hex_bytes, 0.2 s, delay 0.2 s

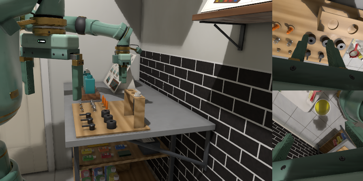R -178 118 460, -1 100 -1, -96 0 29, 110. L -57 189 991, 1 100 0, 31 0 -95, 38. Base. Camera 375, 1 23 97, 100 -3 0

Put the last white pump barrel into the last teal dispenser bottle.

80080080080080080000089DA4581F800800800A6C800800800
